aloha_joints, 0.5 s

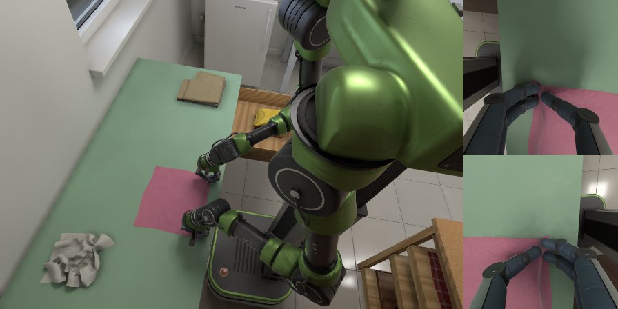R joints -35 -28 104 -29 -46 -131, 298 -116 156, -2 0 -100, -100 0 2, 0, tips 0 -8 141, 12 9 143, -12 10 143. L joints -31 -28 104 -28 -45 -134, 301 126 155, -2 0 -100, 100 -1 -2, 1, tips 0 8 141, 12 -10 143, -12 -10 143. Torso joints 744. Base. Camera 214 471 1190, 0 -58 -82, -99 -14 9
[-0.549, -0.488, 1.816, -0.480, -0.778, -2.347, 0.01, 0.000, 0.008, 0.141, 0.012, -0.010, 0.143, -0.012, -0.010, 0.143, -0.604, -0.481, 1.813, -0.510, -0.810, -2.280, 0.00, 0.000, -0.008, 0.141, 0.012, 0.009, 0.143, -0.012, 0.010, 0.143, 0.744, 0.000, 0.000, 0.000]

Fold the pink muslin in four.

[-0.531, -0.475, 1.805, -0.468, -0.773, -2.371, 0.00, 0.000, 0.005, 0.140, 0.012, -0.007, 0.143, -0.012, -0.005, 0.143, -0.588, -0.468, 1.802, -0.499, -0.805, -2.300, 0.00, 0.000, -0.004, 0.141, 0.012, 0.004, 0.143, -0.012, 0.005, 0.143, 0.744, 0.000, 0.000, 0.000]
